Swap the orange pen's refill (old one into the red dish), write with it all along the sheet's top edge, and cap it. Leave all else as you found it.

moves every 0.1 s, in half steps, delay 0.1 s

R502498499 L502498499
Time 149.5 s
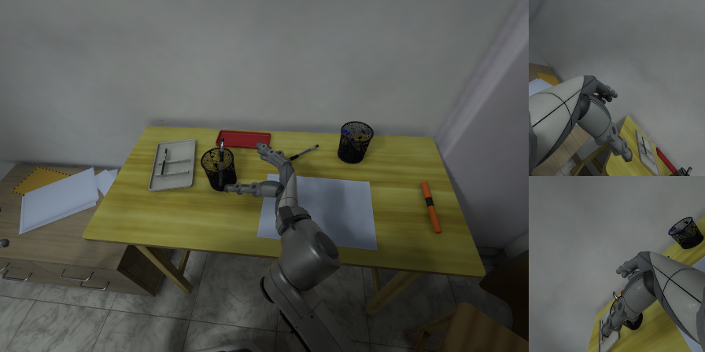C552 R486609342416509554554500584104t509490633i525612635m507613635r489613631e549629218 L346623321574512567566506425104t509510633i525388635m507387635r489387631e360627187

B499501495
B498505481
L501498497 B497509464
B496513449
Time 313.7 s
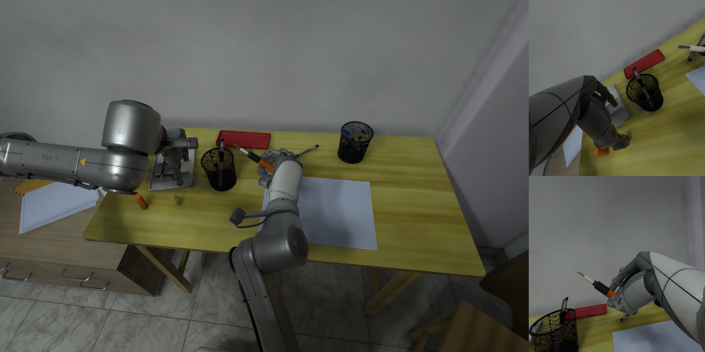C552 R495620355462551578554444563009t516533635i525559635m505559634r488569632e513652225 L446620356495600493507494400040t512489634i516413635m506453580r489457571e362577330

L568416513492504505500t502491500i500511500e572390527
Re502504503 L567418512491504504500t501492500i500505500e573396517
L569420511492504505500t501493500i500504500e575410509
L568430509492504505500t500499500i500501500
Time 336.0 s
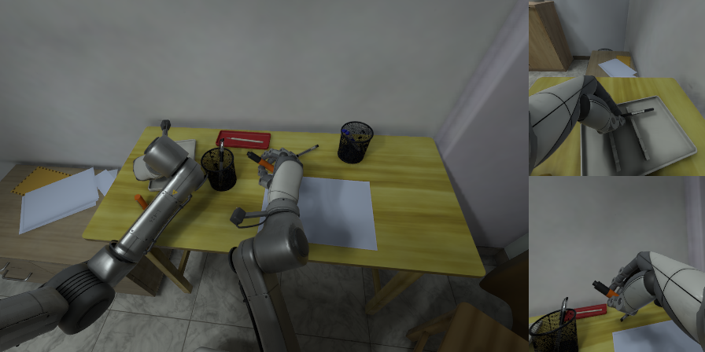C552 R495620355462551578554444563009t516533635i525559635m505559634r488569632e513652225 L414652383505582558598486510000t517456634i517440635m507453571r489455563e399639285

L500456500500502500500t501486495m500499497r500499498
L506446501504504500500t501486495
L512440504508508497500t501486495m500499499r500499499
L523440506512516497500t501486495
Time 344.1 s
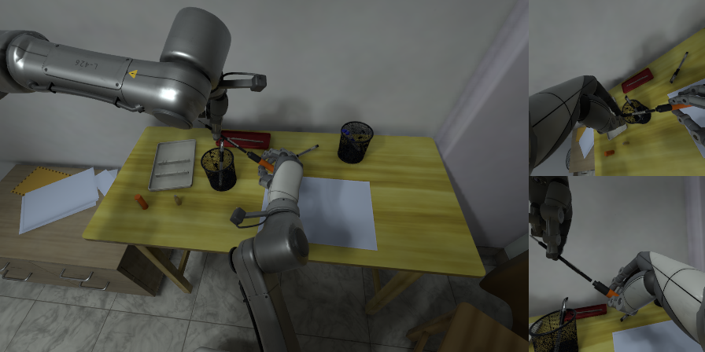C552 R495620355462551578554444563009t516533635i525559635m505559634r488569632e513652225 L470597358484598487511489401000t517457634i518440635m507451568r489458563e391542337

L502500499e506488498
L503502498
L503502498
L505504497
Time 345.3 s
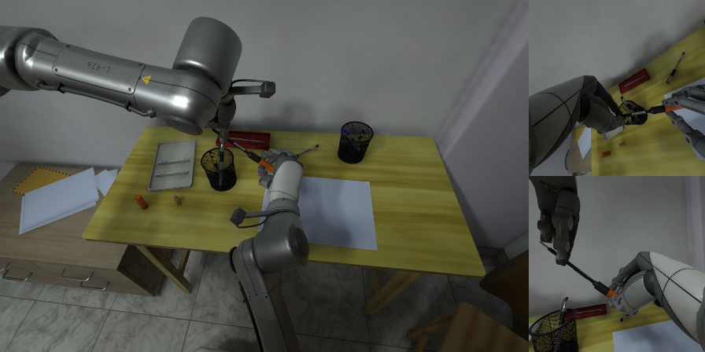C552 R495620355462551578554444563009t516533635i525559635m505559634r488569632e513652225 L473600357484598487511489401000t517457634i518440635m507451568r489458563e394540337

hold
hold
L501500497
L505502497
L509508496
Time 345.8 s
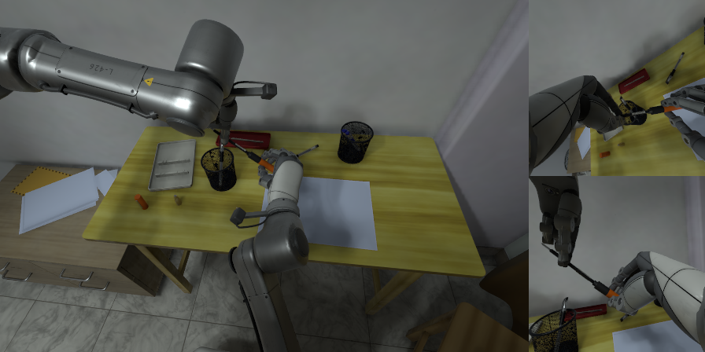C552 R495620355462551578554444563009t516533635i525559635m505559634r488569632e513652225 L474601357484598487511489401000t517457634i518440635m507451568r489458563e395541337

L514514496
L517518496
L519520497
L521520496
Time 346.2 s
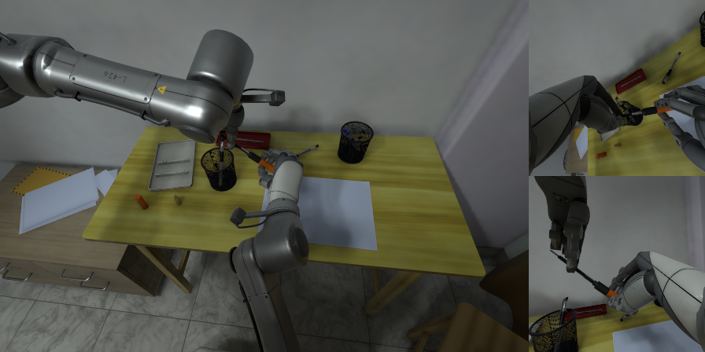C552 R495620355462551578554444563009t516533635i525559635m505559634r488569632e513652225 L477604357484598487511489401000t517457634i518440635m507451568r489458563e398543337

L520520494
L518518495
L516516495
L509510496
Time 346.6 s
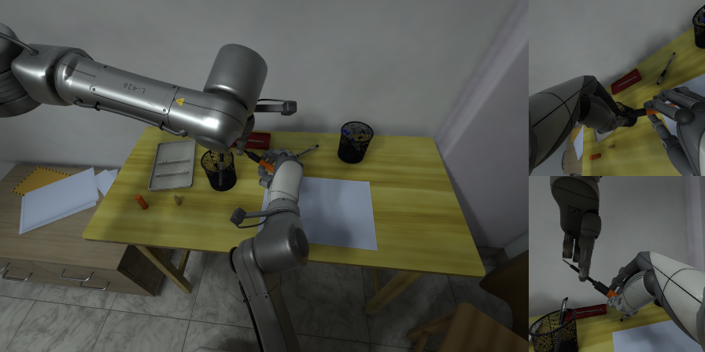C552 R495620355462551578554444563009t516533635i525559635m505559634r488569632e513652225 L482609356484598487511489401000t517457634i518440635m507451568r489458563e402546336

L505506497
hold
hold
hold
Lt501493498i501508497
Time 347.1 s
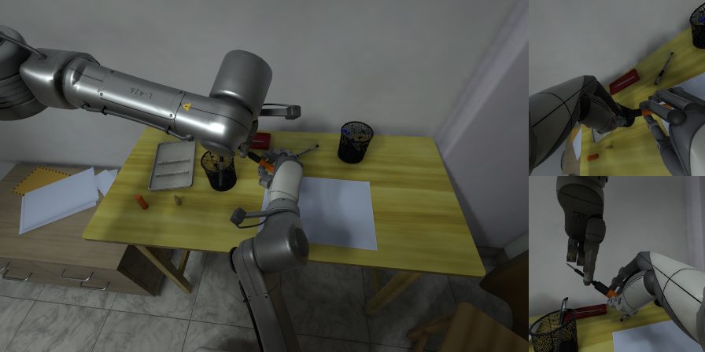C552 R495620355462550578554444563009t516533635i525559635m505559634r488569632e513652225 L483610356484598487511489401000t517457634i518440635m507451568r489458563e404547336

Lt500499500i500501500
Lt500501500i500499500
hold
Lt500500499i500499499
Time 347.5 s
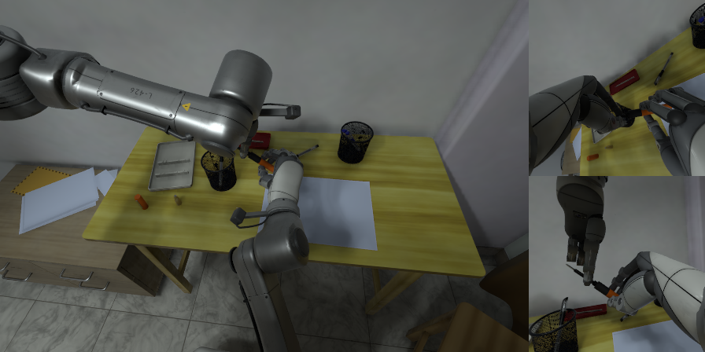C552 R495620355462550578554444563009t516533635i525559635m505559634r488569632e513652225 L483610356484598487511489401000t517458635i518438635m507451568r489458563e404547336

Lt500501500i500499500
Lt499505500i499495500m500500501
Lt498510500i498491500m500500502r500500504
Lt498511500i498490500m500501507r500500505
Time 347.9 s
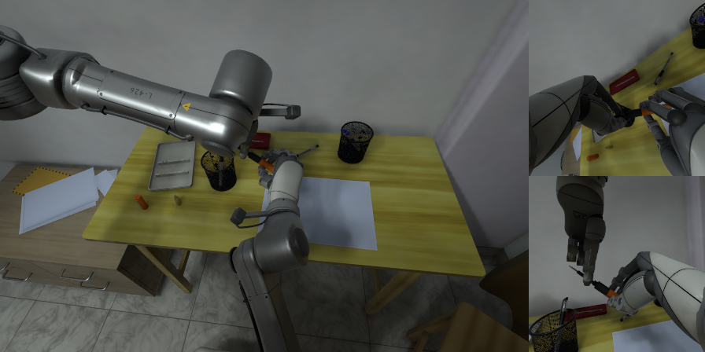C552 R495620355462551578554444563009t516533635i525559635m505559634r488569632e513652225 L483610356484598487511489401002t517462634i518435635m507451568r489458563e404547336

Li499494501m500501505r500499507
Lm499501507
Lm499500506r500499503
hold
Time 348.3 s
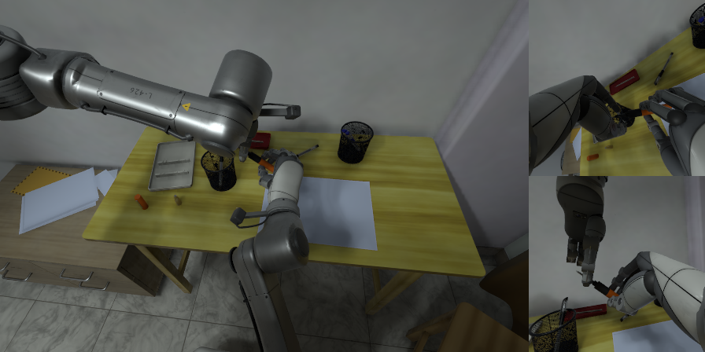C552 R495620355462550578554444563009t516533635i525559635m505559634r488569632e513652225 L483610356484598487511489401015t515471634i517426636m507453576r489457570e404547336

hold
Lm500500501
Lm500500501
L497496499
L496492500
L491482501
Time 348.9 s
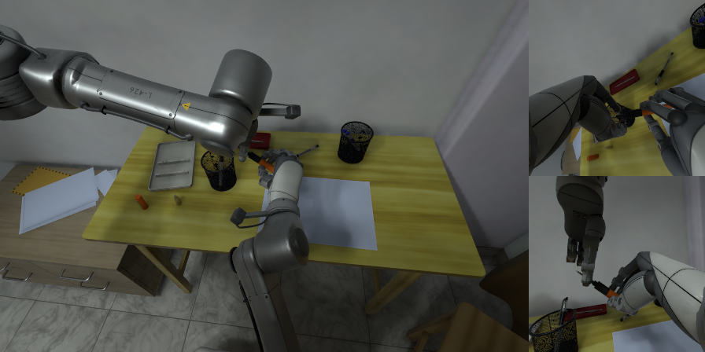C552 R495620355462550578554444563009t516533635i525559635m505559634r488569632e513652225 L483610356484598487511489401015t515471634i517427636m507453580r489457571e404547336

L486474500
L481466500
L478458502
L477454505e478472500
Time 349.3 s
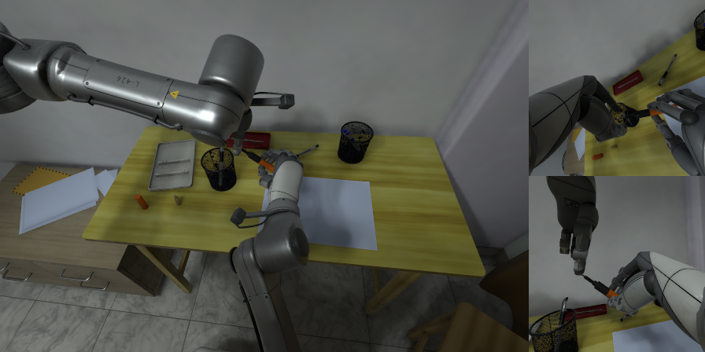C552 R495620355462550578554444563009t516533635i525559635m505559634r488569632e513652225 L480604357484598487510489401015t515471634i517427636m507453580r489457571e401544336

L477454505e479456497
L478458502e480446494
L479460501e484452494
L485468503e488474496
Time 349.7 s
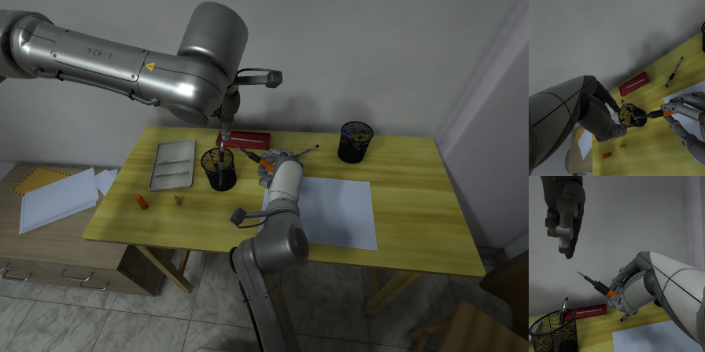C552 R495620355462550578554444563009t516533635i525559635m505559634r488569632e513652225 L475595358484598487510489401015t515471634i517427636m507453580r489457571e397535336

L489480502e492490498
L493488500e497496499
Le497496499
hold
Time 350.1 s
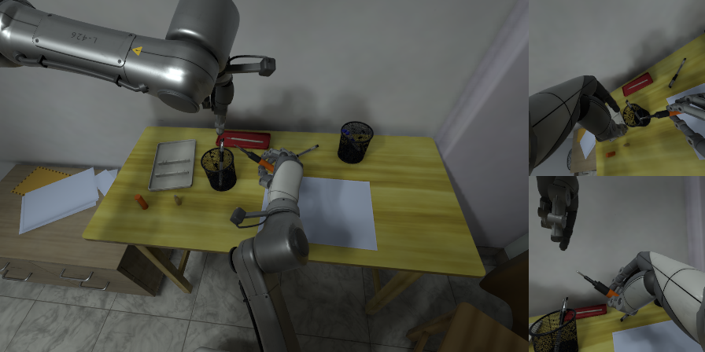C552 R495620355462551578554444563009t516533635i525559635m505559634r488569632e513652225 L473591359484598487511489401015t515471634i517427636m507453580r489457571e394531335

hold
Lt500501500i500499500m500500501
Lt498509502i501489502m500499511
Lt496523502i503476502m499486536
Lt495532499i507469499m497454550
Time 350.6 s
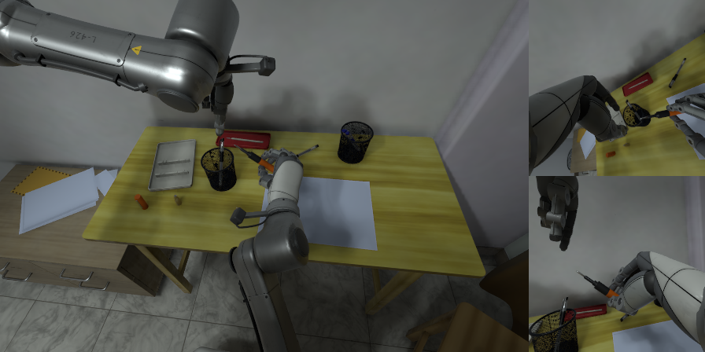C552 R495620355462551578554444563009t516533635i525559635m505559634r488569632e513652225 L473591359484598487511489401025t514477636i517419638m507453588r489457571e394531335

Lt496529496i506475497m500441539
Li506485497m502457516
Lt499507498m502476502
Lm501490500
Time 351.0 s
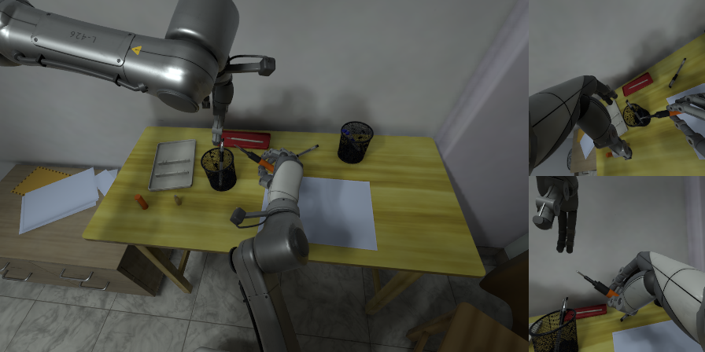C552 R495620355462551578554444563009t516533635i525559635m505559634r488569632e513652225 L473591359484598487511489401101t509509633i525388635m506395635r489457571e394531335

hold
hold
L493506497t501493501i500504501m500505500
L483516496502500499500t502490501i500508500m500508500
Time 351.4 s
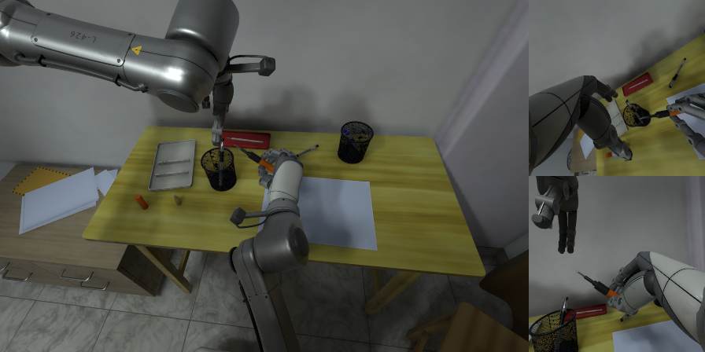C552 R495620355462551578554444563009t516533635i525559635m505559634r488569632e513652225 L473591359484598487510489401104t509509633i526388635m507388635r489457571e394531335

L468532494503500498500t502488501i500510500m500511500
L455546493504500495500t502489500i500509499m500510500
L442560492505500492500t502489500i500509500m500511500
L436566489506500491500t502489500i500510500m500510500
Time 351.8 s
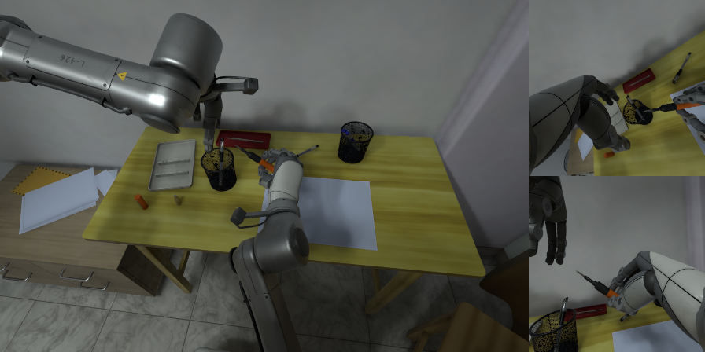C552 R495620355462550578554444563009t516533635i525559635m505559634r488569632e513652225 L466600358487599490510491401077t511494634i526401635m507401635r489457571e388535336

L433570488506500494500t502489500i500511500m500511500
L434570490506500494500t502489500i500511500m500511500
L434570490506500494500t502491500i500510500m500511500e430542491
L433570488505500492500t501491500i500510500m500510500
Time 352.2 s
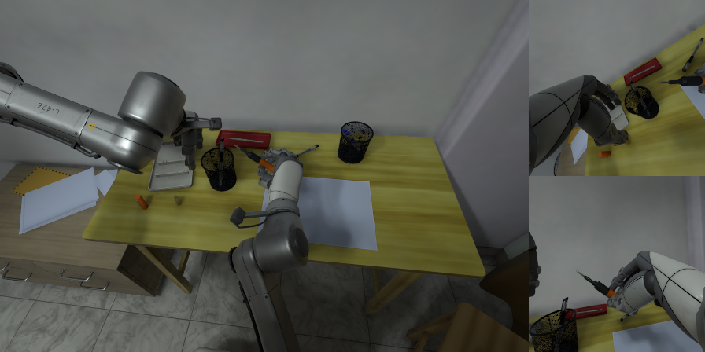C552 R495620355462551578554444563009t516533635i525559635m505559634r488569632e513652225 L452615356492600494510495401049t513481634i526415635m507415635r489457571e372545335

L433570488505500492500t501492500i500511500m500510500
L436570489506500494500t500499500i500505500m500505500
L442562492506500494500t500498500i500504500m500504500
L450554492504498495500t500498500e451532479
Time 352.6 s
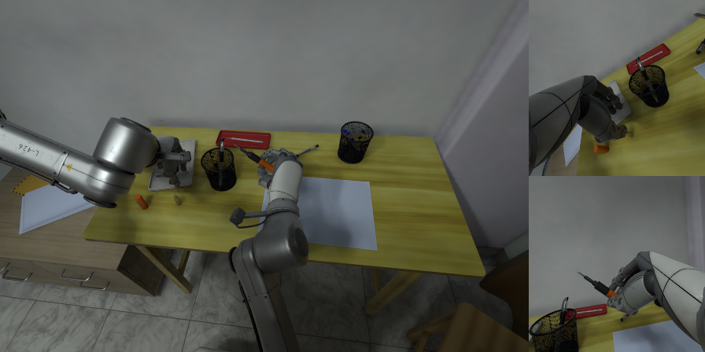C552 R495620355462551578554444563009t516533635i525559635m505559634r488569632e513652224 L438630354497600498509498400032t515474634i526425635m507426635r489457571e357555332

L464538492504498495500t501484496i499508498m500508497r500499498
L480522494t500499500i500501500m500501500r500500501
L491508497t500496500i500502500m500502500r500500501
Lt499507502i500497501m500496501
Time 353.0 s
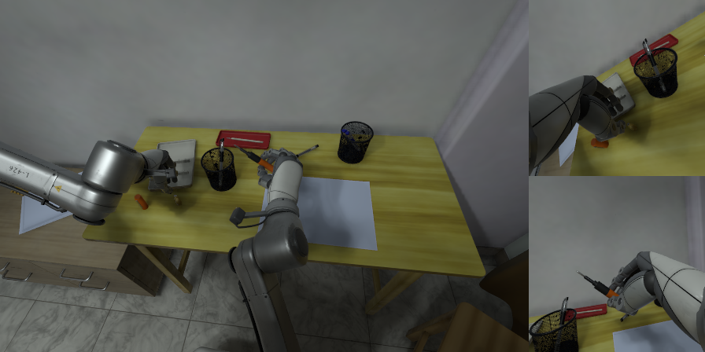C552 R495620355462551578554444563009t516533635i525559635m505559634r488569632e513652225 L431637354500600500510500401021t516467633i525429635m507430634r489457571e349561328

hold
L502498499
Lt500501500
hold
L502498499
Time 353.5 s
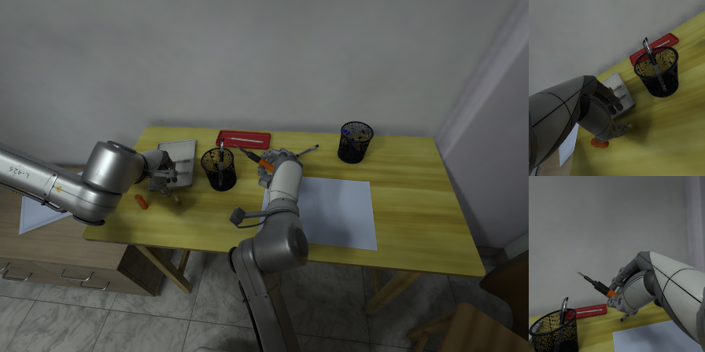C552 R495620355462551578554444563009t516533635i525559635m505559634r488569632e513652225 L431638354500600500510500401027t515471634i525428635m507427635r489457571e349561328

hold
L503498498
hold
L502498499
hold
L501500497
L501506497
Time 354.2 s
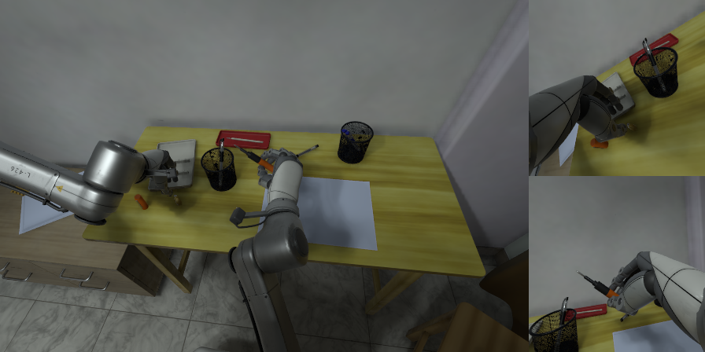C552 R495620355462551578554444563009t516533635i525559635m505559634r488569632e513652225 L432638354500600500510500401027t515471634i525428635m507427635r489457571e349561328

L501518497
L500528496
L500536496
L499540498
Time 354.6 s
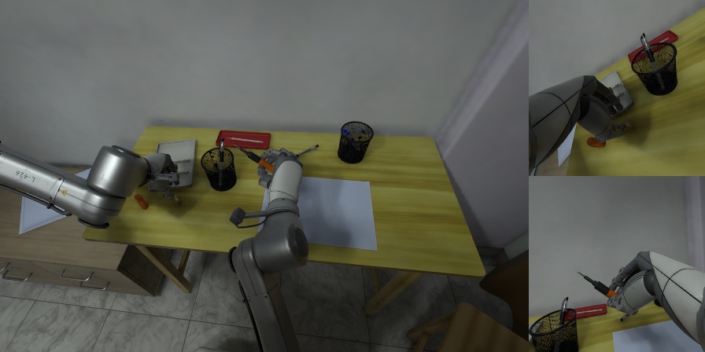C552 R495620355462551578554444563009t516533635i525559635m505559634r488569632e513652225 L432641354500600500510500401027t515471634i525428635m507427635r489457571e349564328

L499538498
L501534497e507518500
L501530497
L502524499
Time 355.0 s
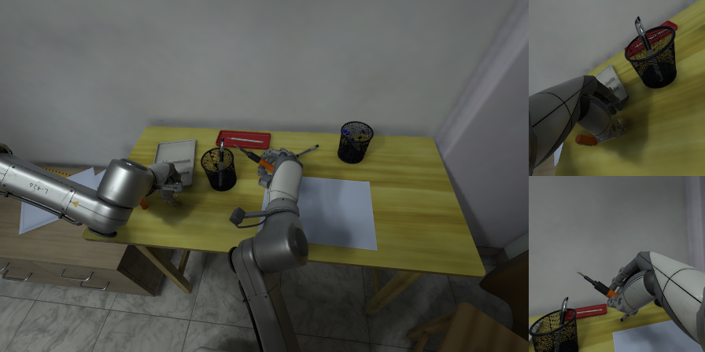C552 R495620355462551578554444563009t516533635i525559635m505559634r488569632e513652225 L432650353500600500510500401027t515471634i525428635m507427635r489457571e350570327

L501520497
L501512497
L499506498
hold
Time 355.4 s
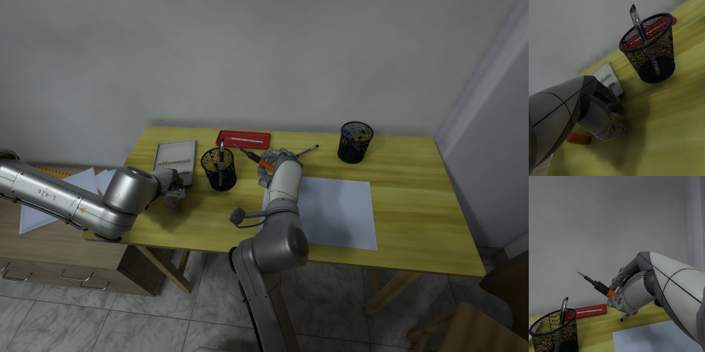C552 R495620355462551578554444563009t516533635i525559635m505559634r488569632e513652225 L432655353500600500510500401027t515471634i525428635m507427635r489457571e351573327

hold
hold
L502498499t500497500i500503500m500503500
Lt501496500i500504500m500504500
Lt501496500i500505500m500504500
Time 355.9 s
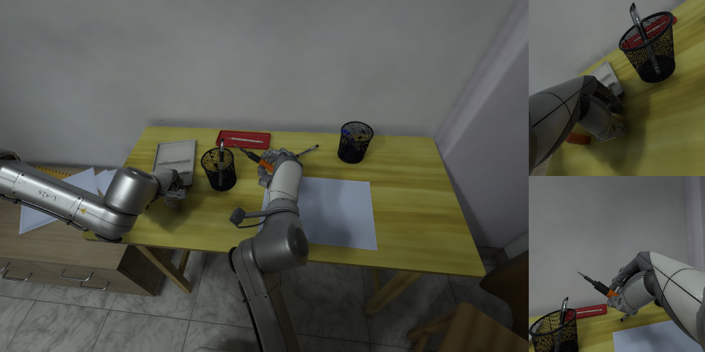C552 R495620355462551578554444563009t516533635i525559635m505559634r488569632e513652225 L432655353500600500510500401024t515470634i525429635m507429635r489457571e351573327

Lt501496500i500505500m500504500
Li500505500m500504500
Lt500497500i500505500m500504500
Lt500497500i500505500m500504500
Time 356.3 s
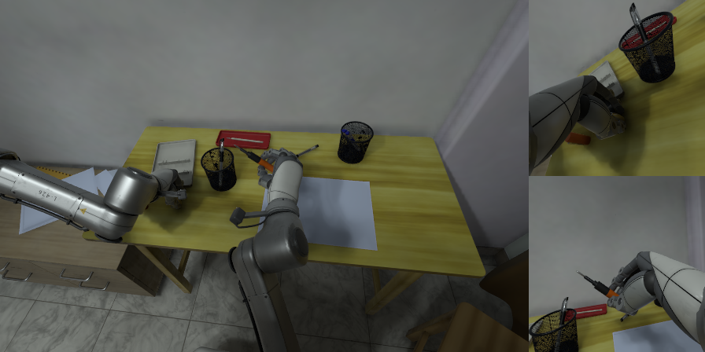C552 R495620355462551578554444563009t516533635i525559635m505559634r488569632e513652225 L432655353500600500510500401014t516465634i525435635m507434635r489457571e351573327

Lt501497500i500505500m500504500
Lt501497500i500505500m500504500
Lt500501500i500506500m500505500
Lt500497499i500502499m500501499
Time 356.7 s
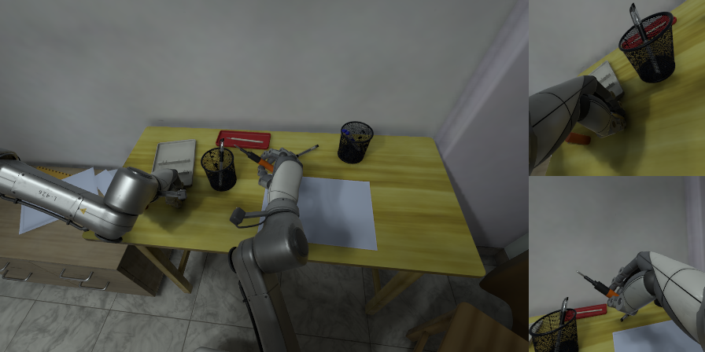C552 R495620355462551578554444563009t516533635i525559635m505559634r488569632e513652225 L432655353500600500510500401007t516463634i526441636m507438635r489457571e351573327

L501496497500502500500t501489497i499503498m500503498r500500498
L501492497t502481494i498505497m500505497r500500497
L502484499t502482494i498507497m500507497r500500497
L500468500t501483494i498509497m499509496r500500497
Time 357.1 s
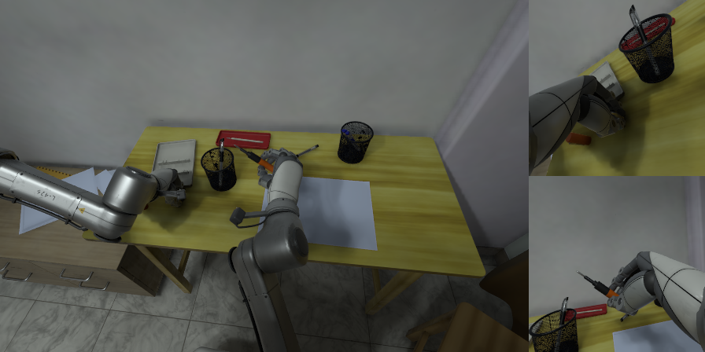C552 R495620355462551578554444563009t516533635i525559635m505559634r488569632e513652225 L432654353500600500509500400004t517460634i525442635m507438635r489457569e351573327

L499456498t501484495r500500497
L502446496499498498500t501484495r500500497e496462505
L507438500497496495500t501485495m500510496r500499497e499456506
L516436502496492491500t501485494r500499497
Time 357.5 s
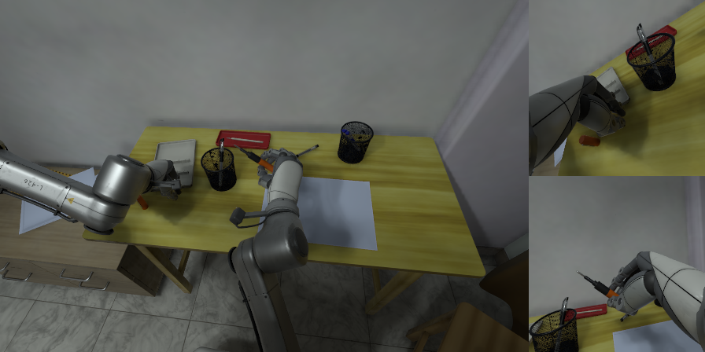C552 R495620355462551578554444563009t516533635i525559635m505559634r488569632e513652225 L432644353501600500510500401003t517460634i526443635m506438635r489457565e350567327

L524438504493488485500t501485494r500499497
L532438506489482479500t501484494r500499497
L539438506488480474500t501484494i498507497
L541440505487478473500t501484494r500499499e505478504
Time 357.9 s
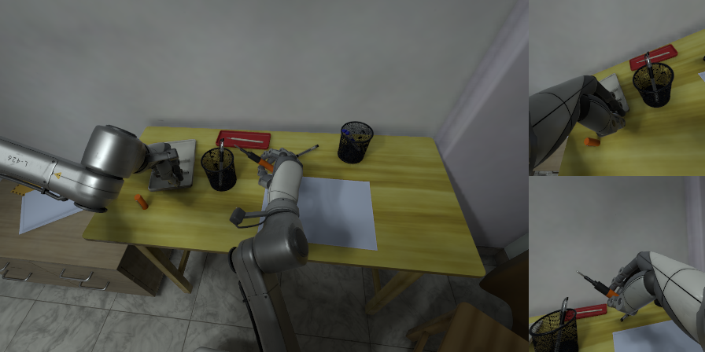C552 R495620355462551578554444563009t516533635i525559635m505559634r488569632e513652225 L438631355515599494520491402003t517460634i526443635m506439635r489455561e349561328

L541440505487478473500t501484494r500498499e505476504
L541440505489478472500t500484494e501482502
L542442506489478472500t500485494m500510495
L542442506486478471500t500485494
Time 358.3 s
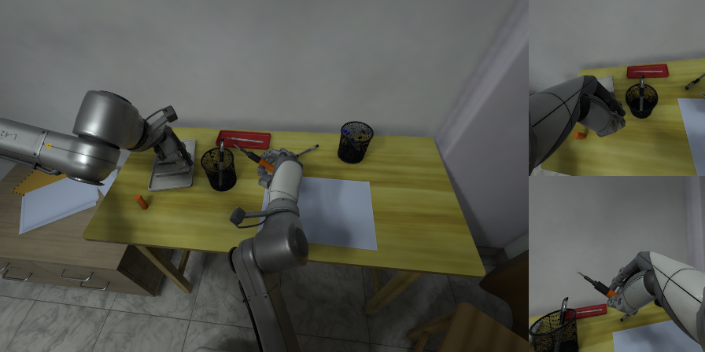C552 R495620355462551578554444563009t516533635i525559635m505559634r488569632e513652224 L448618356536593490533477408003t517460634i525443635m506438635r489453560e350556328

L541442505486478471500t500485494
L541440505489478472500t500484494
L543442503489480472500t500484494
L542446502487480473500t500484494e510492505
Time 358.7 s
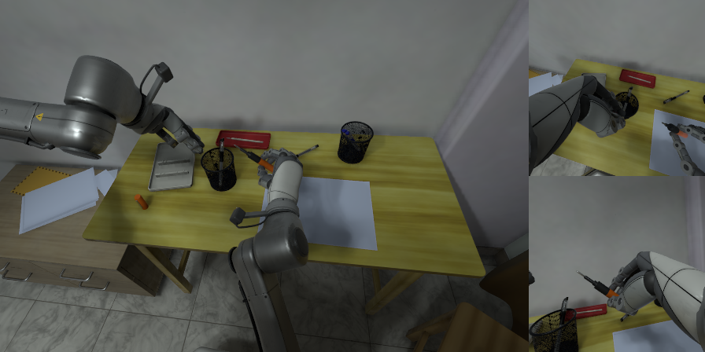C552 R495620355462551578554444563009t516533635i525559635m505559634r488569632e513652224 L458606357557582489540461417003t517460633i525443635m507439635r489453560e351555329

L540454503488480474500t500484494
L539468501491484479500t500484494
L537484498496490486500t500484495
L533504496497494492500t500484495
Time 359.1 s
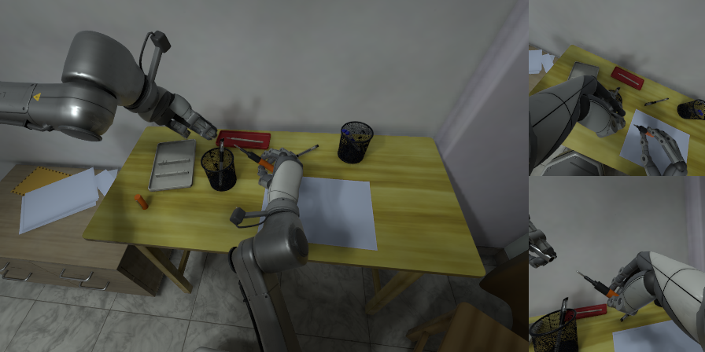C552 R495620355462551578554444563009t516533635i525559635m505559634r488569632e514653225 L467597358571570491543447426003t517460633i525443635m507439635r489453560e354554330

L527514497t500484494
L518514495t500484494
L511508495t500484494
Lt500484494
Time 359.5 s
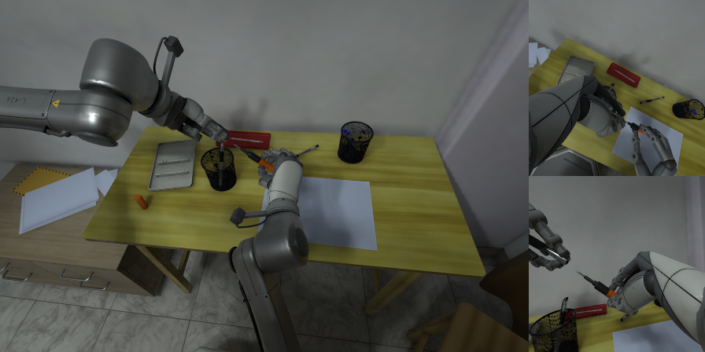C552 R495620355462551578554444563009t516533635i525559635m505559634r488569632e514653225 L472599358573568492543446428003t517460634i525443635m507439635r489453560e359557332

Lt500484494
Lt500484495
Lt500484495
Lt500484495
L502500499t500484494
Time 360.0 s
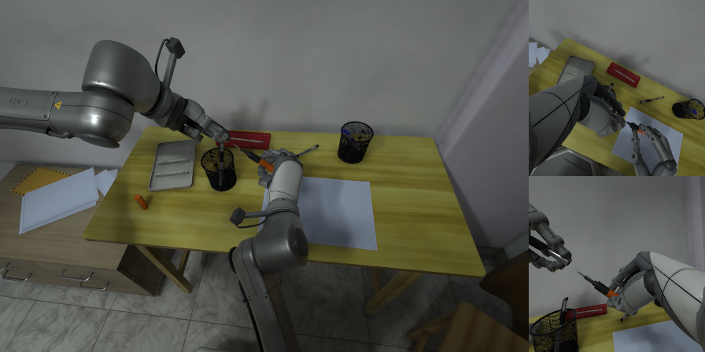C552 R495620355462551578554444563009t516533635i525559635m505559634r488569632e514653225 L472600358573568492543446428003t517460634i525443635m507439635r489453560e359558332

L502502499t500484494i499506498
L503506498t499484494
L507510496t499484494
L511512498t499485494
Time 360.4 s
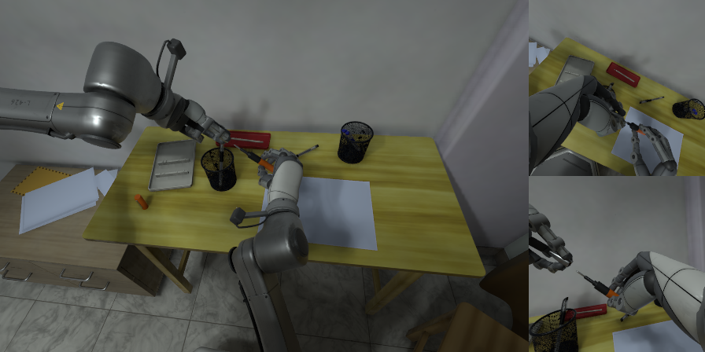C552 R495620355462551578554444563009t516533635i525559635m505559634r488569632e514653225 L473601358573568492543446428003t517460634i526443635m507438635r489453560e360558332

L513516499499498498500t499485494
L517518496t499485494m499510494
L520518494t499485494i498506497
L521518496t499485495
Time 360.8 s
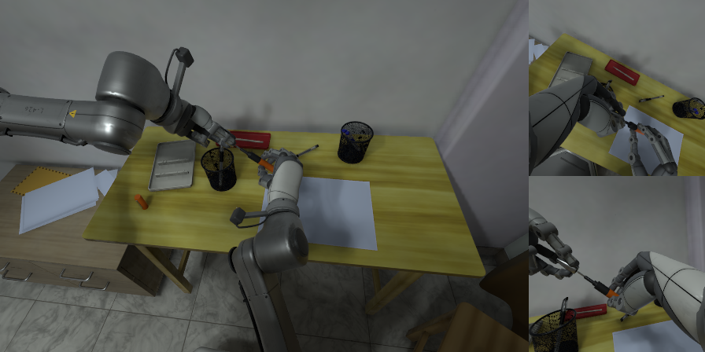C552 R495620355462551578554444563009t516533635i525559635m505559634r488569632e514653225 L476604357573568492543445428003t517460634i526443635m507439635r489453560e362561333

L521518496t499485495
L518516495t499485495
L516512495t499484495m500510496
L514510496t499484495
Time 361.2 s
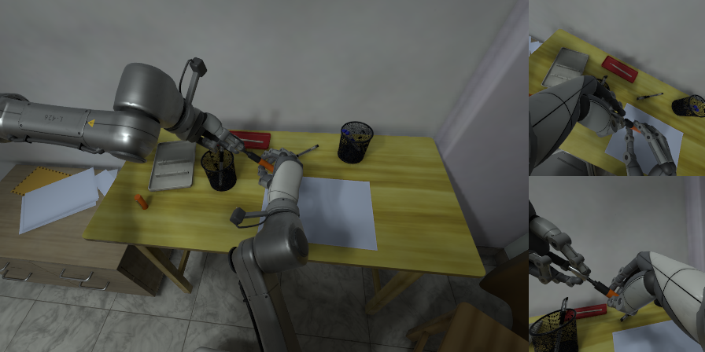C552 R495620355462551578554444563009t516533635i525559635m505559634r488569632e514653225 L480608357573568492543445428003t517460634i526443635m506439634r489453560e367565334

L511508498t499484494
L508506497t499485494e508498502
L507506496t499485494
Lt499485495m499511495
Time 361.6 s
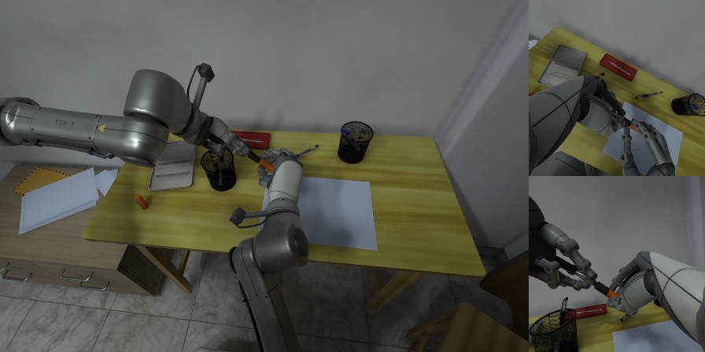C552 R495620355462551578554444563009t516533635i525559635m505559634r488569632e513653225 L483610357573568492543445428003t517460634i526443635m507438635r489453560e369566334

L503502498t499485495
Lt499485495
Lt499484494i498506498m500510495
Lt499484494
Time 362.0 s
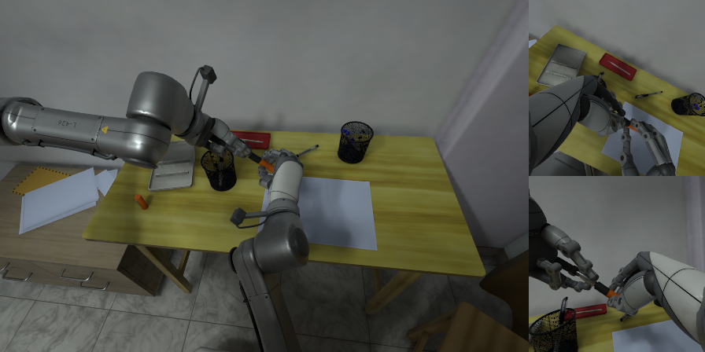C552 R496620355462551578554444563009t516533635i525559635m505559634r488569632e514653225 L483611357573568492543445428003t517460634i526443635m506439635r489453560e370566334

Lt499484494
L502498496503502501500t498485495
L502498496516514499500t498485495
L501500497533530496500t498485495
L500500496552550493500t498484494
L500500496567564493500t498484494
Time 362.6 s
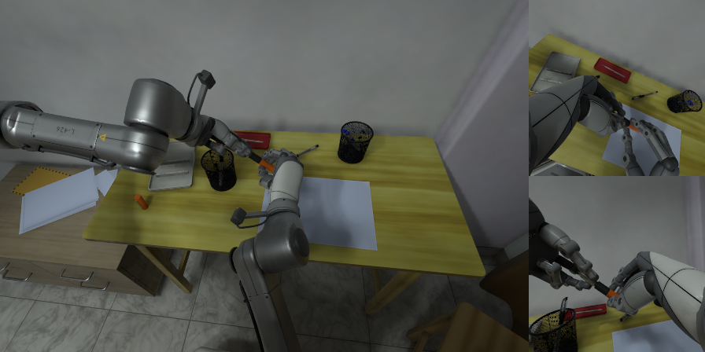C552 R496620355462551578554444563009t516533635i525559635m505559634r488569632e514653225 L483611357573568492534454418003t517460634i525443635m506439635r489453560e367567334

L500502496575570490500t498484494e438544471
L500502496576570489500t498484494
L500502496576572489500t498484494
L500502496576572489500t498485494
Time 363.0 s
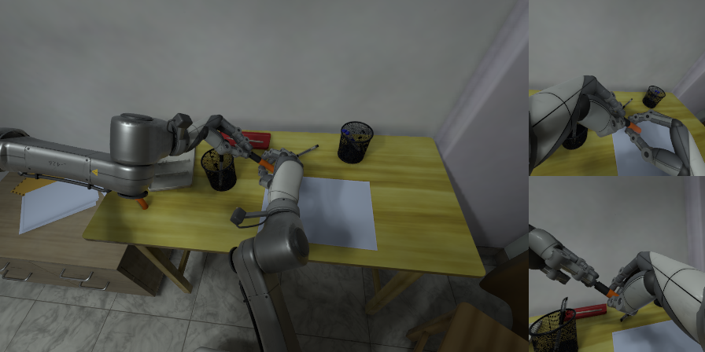C552 R496620355462551578554444563009t516533635i525559635m505558634r488569632e513652225 L483611356573568492487502401003t517460634i525443635m506439635r489453560e355575328

L500502496576572489500t498484494
L500504496576570489500t498484494
L498504497576572492500t497484494
L499506498576572492500t497484494
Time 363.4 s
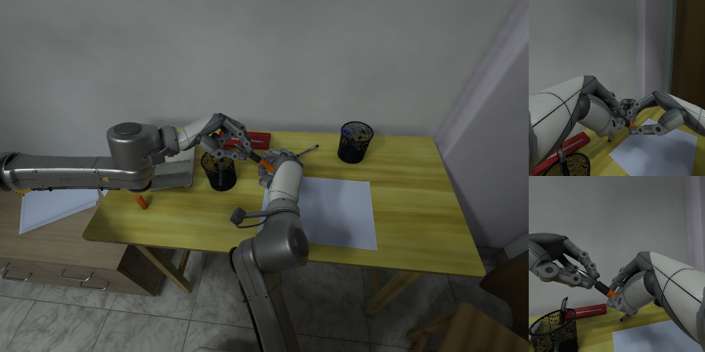C552 R495620355462551578554444563009t516533635i525559635m505558634r488569632e513652225 L483611356573568492444553436003t517460634i525443635m506439635r489453560e349588321

L500504500575572490500t497484494
L500504500575572490500t497484494
L500502500575572490500t497484494
L502500499576572492500t497484494
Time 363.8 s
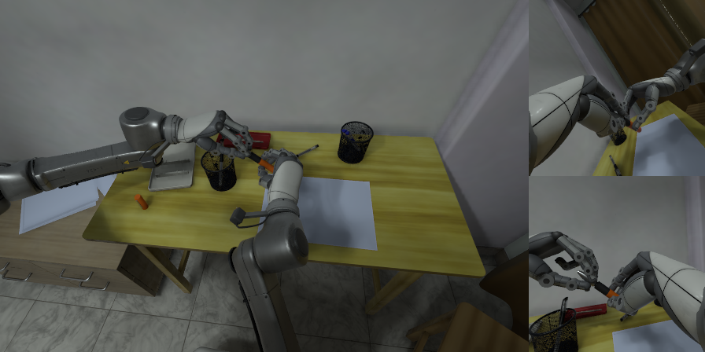C552 R495620355462551578554444563009t516533635i525559635m505559634r488569632e513652225 L483612356573568493432573507003t517460634i525443635m506439635r489453560e357597320

L502500499576572492500t497484494
L502500499577572493500t497484494
L502500499577570493500t497484494
L502500499575570495500t496484494
